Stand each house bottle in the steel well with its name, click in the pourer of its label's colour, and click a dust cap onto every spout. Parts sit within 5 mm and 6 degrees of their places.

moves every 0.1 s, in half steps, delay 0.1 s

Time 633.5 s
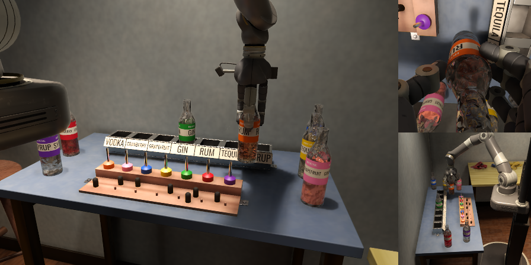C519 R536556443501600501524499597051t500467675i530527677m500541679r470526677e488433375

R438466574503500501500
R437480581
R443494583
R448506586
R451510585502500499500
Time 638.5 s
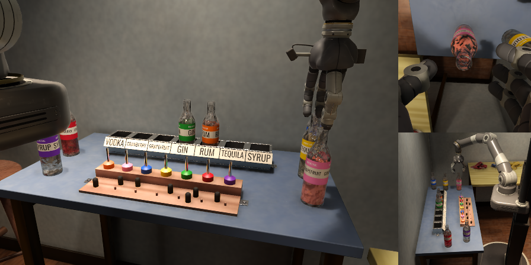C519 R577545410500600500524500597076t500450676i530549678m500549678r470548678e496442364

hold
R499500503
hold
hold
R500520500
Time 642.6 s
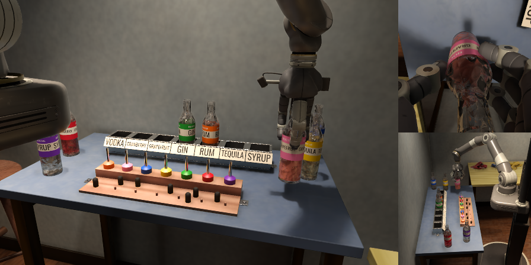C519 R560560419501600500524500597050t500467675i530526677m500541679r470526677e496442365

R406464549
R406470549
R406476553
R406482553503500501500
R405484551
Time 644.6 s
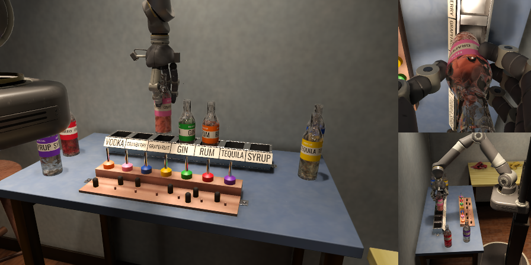C519 R470552485500600502524498597050t500467675i530526677m500540679r470525677e465424402

R502506512
hold
hold
hold
R502514499
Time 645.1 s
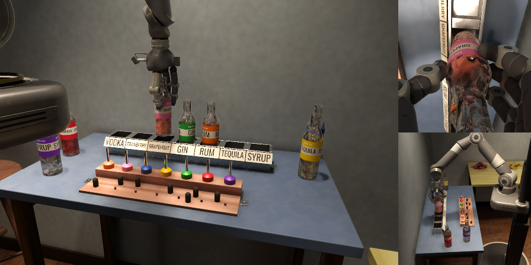C519 R470554488500600503524497597050t500467676i530525677m500540679r470525677e466428406

R503532497e514520510
R501548497e517528515
R502556499
R499554498
R499546498
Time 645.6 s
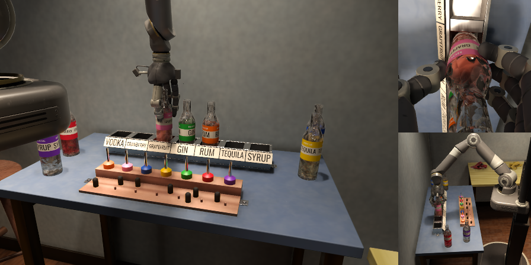C519 R471566488500600503524497597050t500467676i530525677m500540679r470525677e469433409

R499530498
R500514500
R500502500
hold
hold
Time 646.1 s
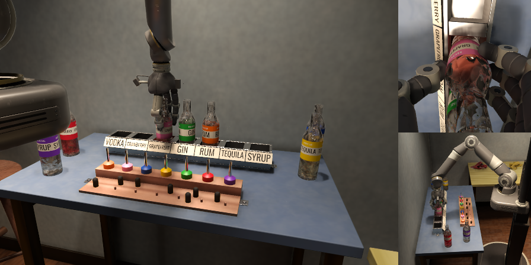C519 R470572488500600503524497597050t500467676i530525677m500540679r470525677e470437413

hold
R498502501t500510498i500497499m500489498r500497499
Rt500499500i500499500m500499500r500499500
Rt500498500i500502500m500501500r500502500
R499498498t500497500i500503500m500503500r500503500
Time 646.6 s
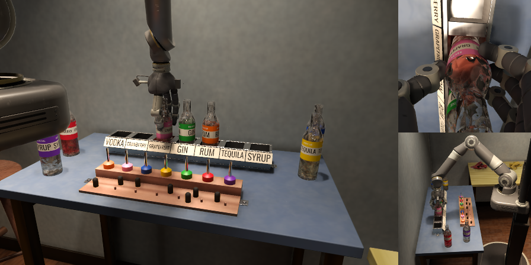C519 R470572488501600503524497597052t500466676i530526677m500541679r470526677e470437413

R497484499t500497500i500504500m500504500r500504500
R490464501t500492500i500512501m500507500r500512501
R469446501t500485500i500522501m500513500r500523501
R446436500498500501500t500487500i500518501m500509499r500524500
R426438492m500502499r500515500
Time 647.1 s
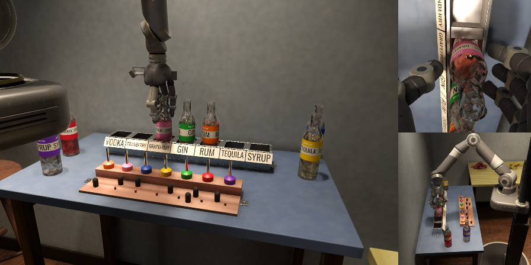C519 R466564488500600503524497597072t500456676i530542678m500551679r470542678e467433410

R414446481m500496499r500503500
R409464466r500497501e460460479
R408478456498500501500m500497500e464464480
R408490447r500498500e461466483
R409494445e459468482
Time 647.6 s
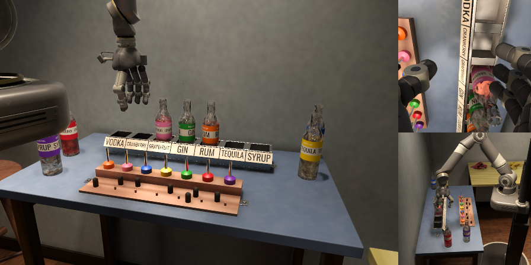C519 R442553480501600502524498597076t500450676i530548678m500549678r470549678e456421405

R409492445498500501500
R409490445
R408486447
R406482450
R405480452496500501500
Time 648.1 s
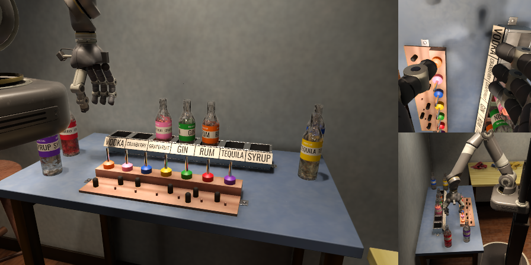C519 R416550465501600502524498597076t500450676i530548678m500549678r470549678e442411399

R408482454
R408484454e466486486
R412486454
R430490464
R450494474
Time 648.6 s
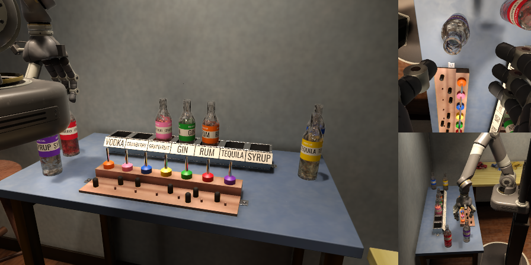C519 R391545452501600501524499597076t500450676i530548678m500549678r470549678e430406394

R475496487499500503500
hold
hold
hold
hold
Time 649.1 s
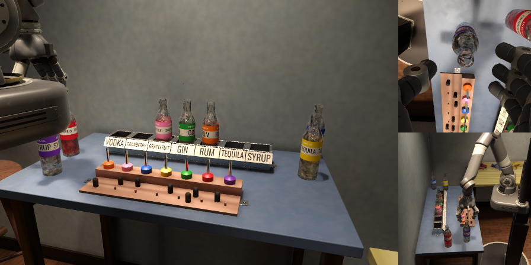C519 R386545450500600500524500597076t500450676i530548678m500549678r470549678e427405394

R500500500
R500512500
R498532501
R498558501
R498584501
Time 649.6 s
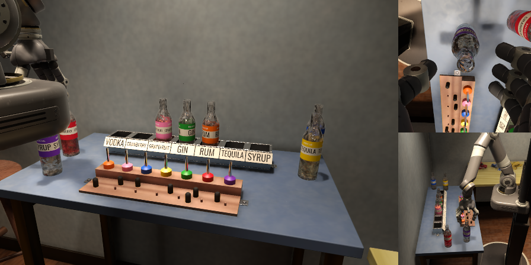C519 R386550450500600500524500597076t500450676i530548678m500549678r470549678e428407397

R500594500
R500588500
R500570500
R500546500
R500524500
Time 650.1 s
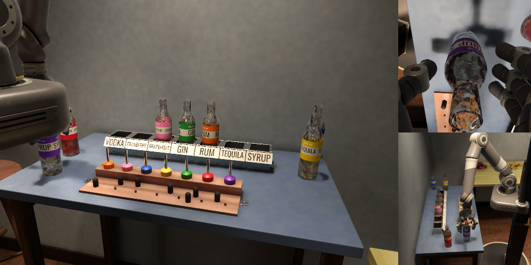C519 R386572450500600499524501597076t500450676i530548678m500549678r470549678e425418416

hold
R502502499
R502500499e507502502
hold
hold
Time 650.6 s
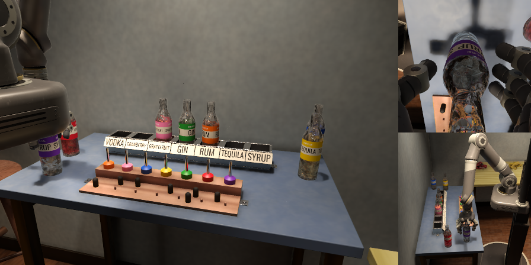C519 R386574450500600500524500597076t500450676i530548678m500549678r470549678e424420419

hold
Rt500508500i500492500m500492500r500492500
Rt500512500i500488500m500488500r500488500
Rt500512500i500488500m500488500r500488500
Rt500512500i500488500m500488500r500488500
Rt500512500i500488500m500500499r500488500
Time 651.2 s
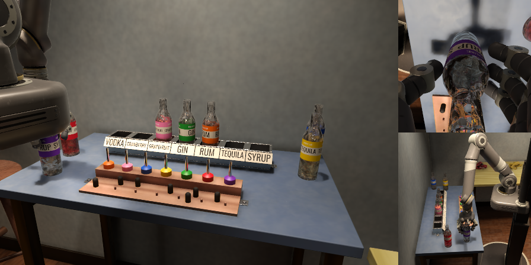C519 R386574450500600500524500597056t500460676i530537678m500539678r470538678e425420419

Rt500500499i500488500m500501500r500488500
Rt500504499i500500499m500496499r500500499
Rt500511497i500499499m500488498r500499499
Rt500520495i500497498m500485498r500497498
Rt500522494i500493498m500485497r500494498
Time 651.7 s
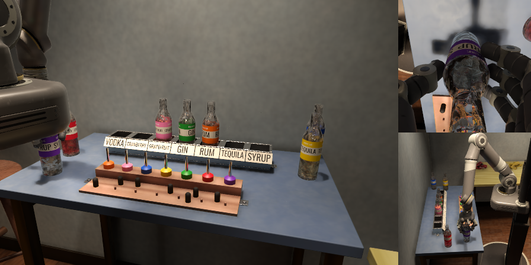C519 R386574450500600500524500597053t500464676i530529677m500539678r470529677e425420419

R500488500t500521494i500493498m500482497r500493498
R500470500t500521493i500494498m500478495r500492498
R500466500
R499478498t500520494
R500492500
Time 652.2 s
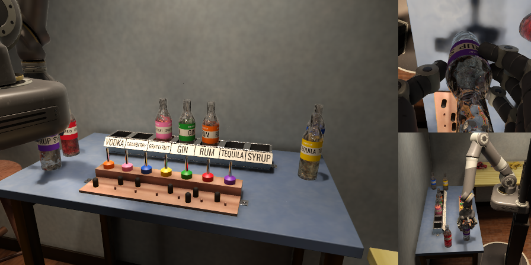C519 R386569450500600500524500597051t500467675i530525676m500541679r470527677e426417415

hold
hold
hold
R515486501
R533474506
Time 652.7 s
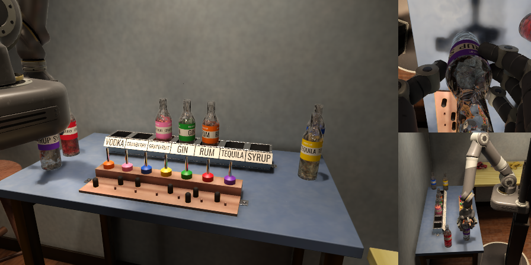C519 R386569450500600500524500597051t500467675i530525676m500541679r470527677e426417415

R562462510
R583456511
R594456512
R597458513
R597460513
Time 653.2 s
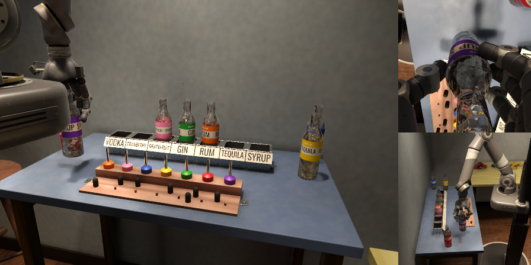C519 R406559453500600500524500597051t500467675i530525676m500541679r470527677e436411403

R598462513
R600464510
R602466510502500499500e531496459
R603472507
R604478505
